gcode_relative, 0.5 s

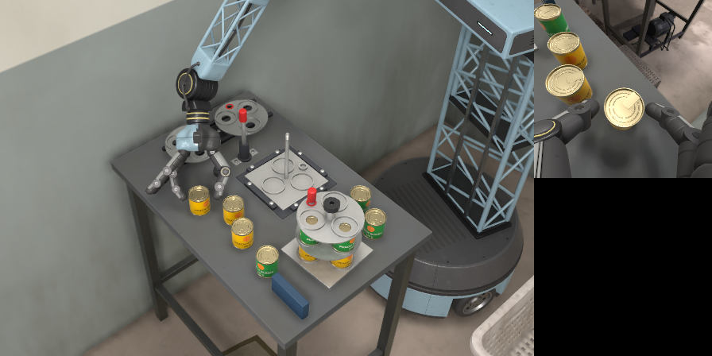R 914 66 54, 27 66 -70, 92 -38 0, 66, tips 0 -46 176, 30 122 159, 0 43 178, -30 122 159. Base. Camera 1225 1204 1324, -28 -63 -72, -91 41 0

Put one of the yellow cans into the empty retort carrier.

G91 G1 X0.0 Y0.0 Z-2.6 A0.0 B0.0 C0.0 S53.1
M100 (thumb) 0.0 6.8 0.1
M100 (index) 0.0 -1.3 1.2
M100 (middle) 0.0 -7.2 -0.1
M100 (ring) 0.0 -1.3 1.2
